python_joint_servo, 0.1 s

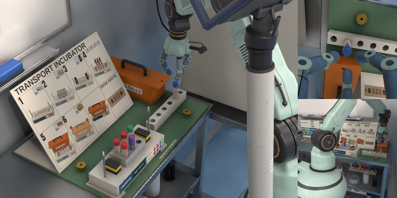R joints 22 30 88 4 54 -105, 494 -207 931, 1 0 -100, 16 99 0, 30, tips 0 -23 146, 20 12 146, -20 12 147. Torso joints 243. Base. Camera -389 910 1884, 54 -59 -60, -74 -67 0
arm.servo_j([0.391, 0.522, 1.531, 0.078, 0.934, -1.839])
arm.gripper.move(0.030)
arm.move_thumb(0.000, -0.023, 0.146)
arm.move_index(0.020, 0.012, 0.146)
arm.move_middle(-0.020, 0.012, 0.147)
torso.move(0.243)
base.move(0.000, 0.000, 0.000)

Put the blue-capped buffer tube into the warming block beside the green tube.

arm.servo_j([0.387, 0.551, 1.531, 0.071, 0.907, -1.825])
arm.move_middle(-0.020, 0.011, 0.147)
